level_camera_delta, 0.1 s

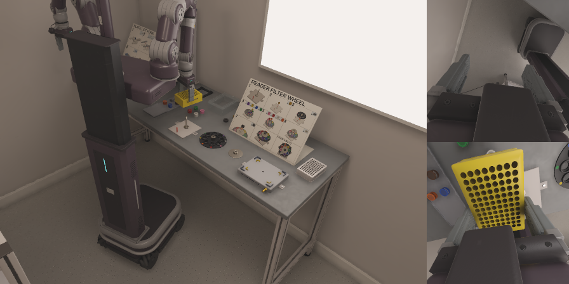R -110 850 1563, 0 100 3, 62 3 -79, 85. L -779 707 1774, 0 100 0, 90 0 -45, 94. Base. Camera 1014, 3 59 80, 100 -4 0

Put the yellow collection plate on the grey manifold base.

R553485485501515497490 L500500500500500500500 B500500500
